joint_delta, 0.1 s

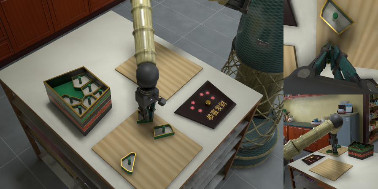R joints 122 36 43 95 -63 -64 -33, 801 -240 59, -1 0 -100, 96 -26 -1, 11. Torso joints 568. Base. Camera 1444 212 1049, -54 -40 -74, -60 80 0

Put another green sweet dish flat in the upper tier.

R508500501501505493499489 B500500500
